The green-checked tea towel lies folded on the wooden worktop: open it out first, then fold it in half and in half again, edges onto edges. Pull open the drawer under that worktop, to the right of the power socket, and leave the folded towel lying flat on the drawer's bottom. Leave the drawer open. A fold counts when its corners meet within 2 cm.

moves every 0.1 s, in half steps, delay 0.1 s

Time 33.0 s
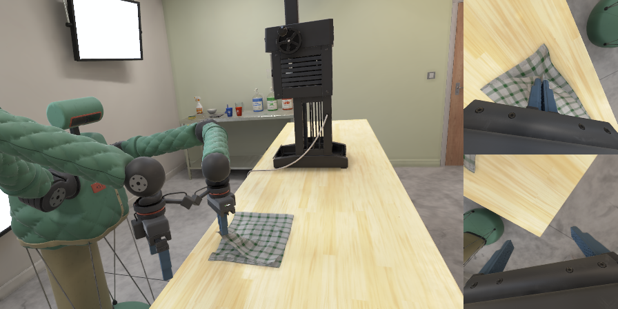C515 R446605409500600500545500411110e326503424 L482621469500600501461500592003e464561596

L571472499498536499500e488512462
L568472500498536499500
L566472499499536497500
L564480498500536500500
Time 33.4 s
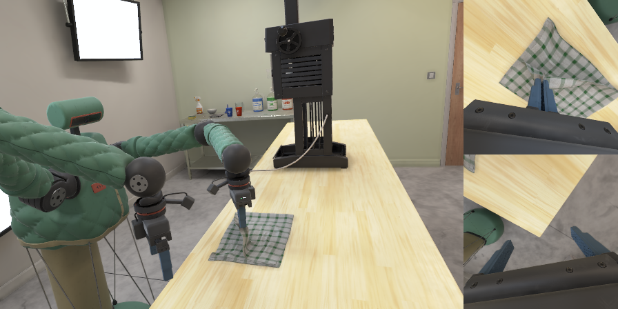C515 R446605409500600500545500411110e326503424 L497616468499600500486500599003e462562592

L564488498501536498500
L560494498499536497500
L557498494498536499500
L556500496498536499500e468526424
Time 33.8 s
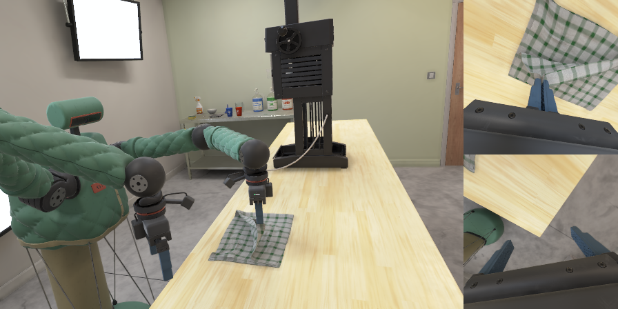C515 R446605409500600500545500411110e326503424 L510614467500600500512500599003e460565586

L552502496500534500500e458526421
L531498501499522497500
L507498504
R497496505499500502500
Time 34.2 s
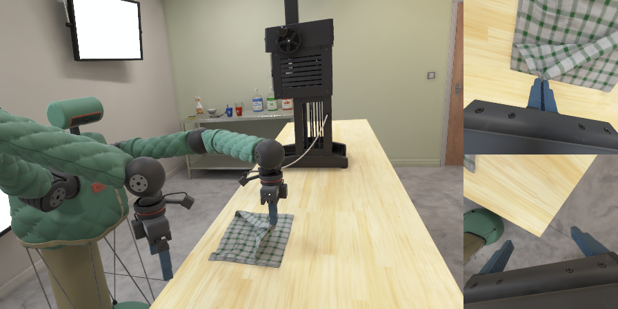C515 R446605409500600500545500411110e326503424 L519615466500600500531500595003e456567578

hold
hold
hold
hold
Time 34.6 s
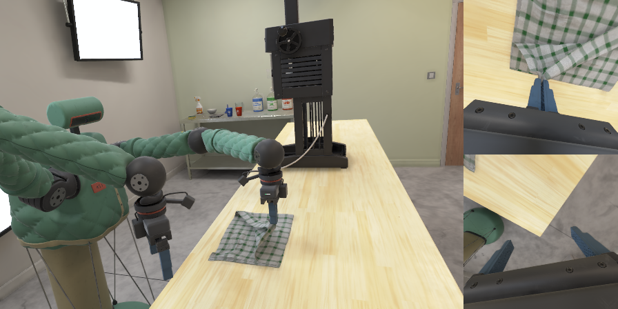C515 R446605409500600500545500411110e327503425 L519615466500600500531500595003e457567578

L496498503
hold
hold
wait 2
R497496501
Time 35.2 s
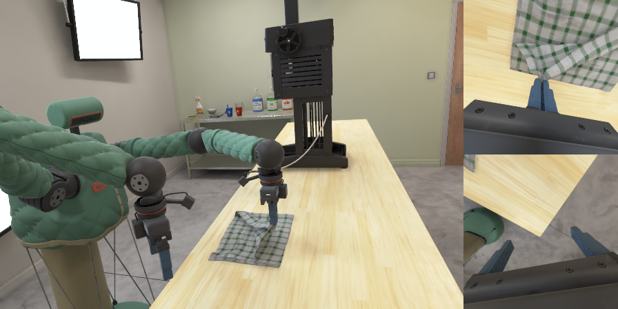C515 R446605409500600500545500411110e327503425 L519615466500600500531500595003e456567578

R496494498
R493492496501502498500
R488492493
R485490490500504496500
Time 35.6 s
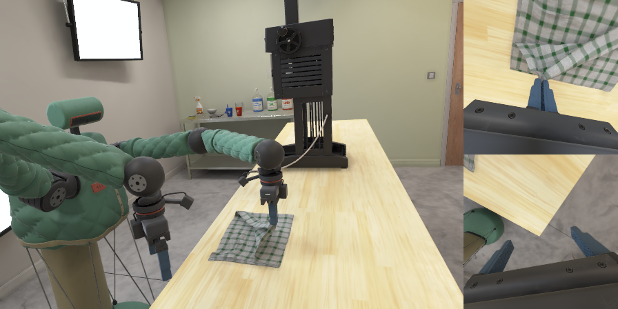C515 R445604408500600500544500410110e326503424 L519615466500600500531500595003e456567578

R482488486500504496500
R481486485501504494500
R477488483501504494500
R474488480501506494500
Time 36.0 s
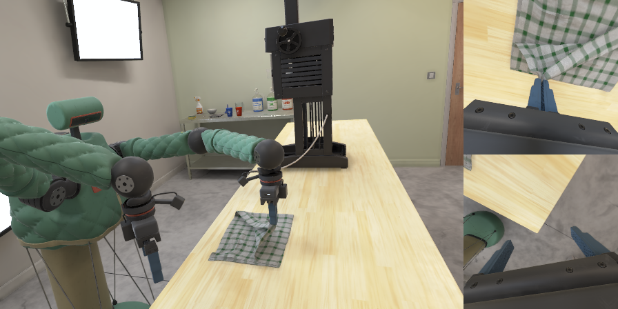C515 R442603405504600501542499409110e320504423 L519615466500600500531500595003e456567578

R474486477503506495500
R472486476503506495500
R467486476502508492500
R466488475503508490500
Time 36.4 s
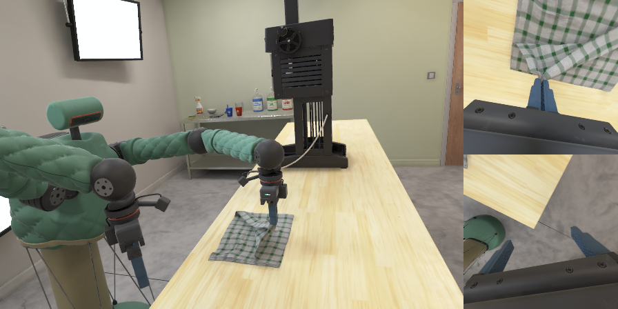C515 R436601399508600503538499407110e312507420 L519615466500600500531500595003e456567578

R464490474505508491500
R463492476505508491500
R463494476505508491500
R464496479506506489500
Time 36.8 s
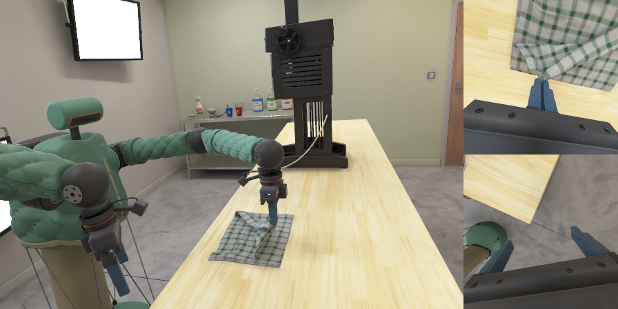C515 R429599394516599505532500405110e300511417 L519615466500600500531500595003e456567578

R466498480506506489500
R466502482506508489500
R468504483507508488500e466550475
R471506487508506489500e465560472
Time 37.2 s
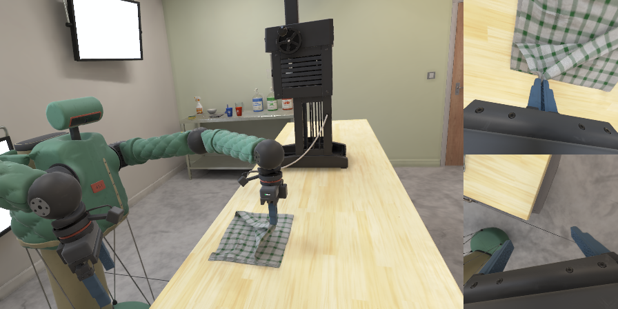C515 R422600389524597508527502404110e289517414 L519615466500600500531500595003e456567578

R473510490508506489500e467564472
R476512494508506489500e469564473
R480514499509504487500e472566472
R486516501509504487500e478568473
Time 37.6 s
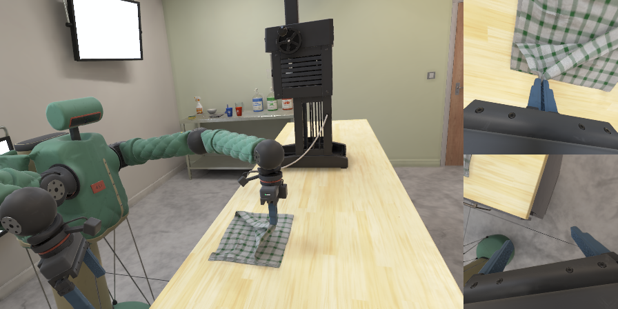C515 R417603386532594513523506403110e278528410 L519615466500600500531500595003e456567578

R490518506509504487500e481576472
R494518511509502487500e486580470
R501518514511500488500e491582470
R508518520511500488500e495586470
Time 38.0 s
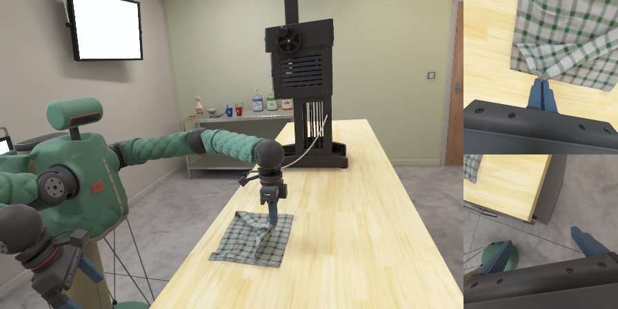C515 R416608387542589519522511403110e270541407 L519615466500600500531500595003e456567578

R512518524509500487500e499586472
R517516527509498487500e503588472
R520512531509498487500e512588473
R524514535511496488500e517592473
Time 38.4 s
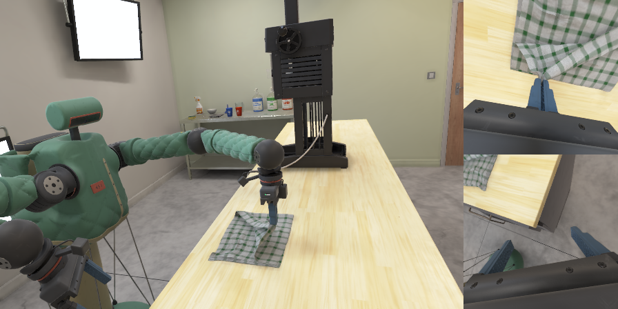C515 R419612391549583526524516404110e267554403 L519615466500600500531500595003e456567578

R529510540508496489500e523588474
R532508542508496489500e529588475
R535502545508494489500e533584477
R536502548508494489500e536584478
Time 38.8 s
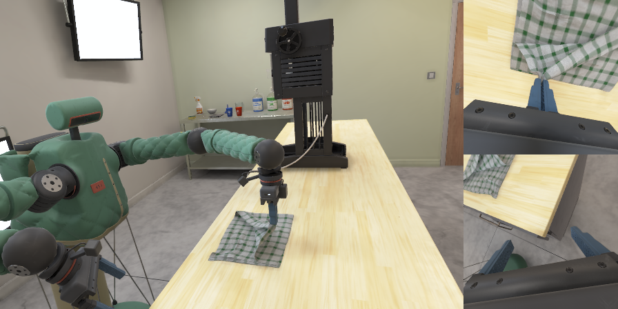C515 R425615399555577533528520406110e268568399 L519615466500600500531500595003e456567578

R539498550508494489500e540576480
R540494553508492489500e543568482
R538492552506492489500e542560484
R538490552506492489500e546560486
